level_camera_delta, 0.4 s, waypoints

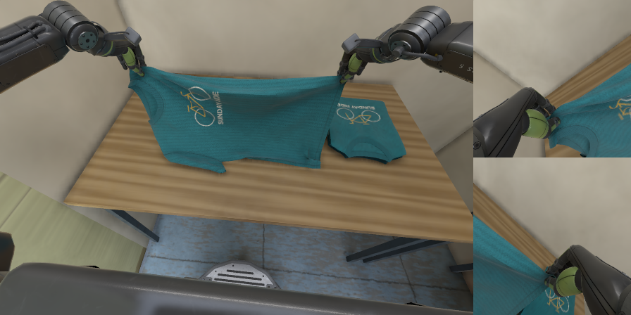R 311 329 524, 2 98 19, -3 -19 98, 0, tips 15 38 124, 22 51 126, 2 48 124, -12 47 122, -28 49 110. L -294 333 560, 0 98 19, -7 19 -98, 0, tips 19 -43 123, 22 -58 127, 1 -51 125, -13 -47 121, -28 -49 109. Base. Head 6 54. Camera 628, 0 82 58, 100 0 0

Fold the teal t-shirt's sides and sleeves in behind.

R500430522510502499500t507543474i497473486m503490494r500500500l500500500 L502429532510502500500t502463477i497531485m503512493r500499501l500500500 B500500500
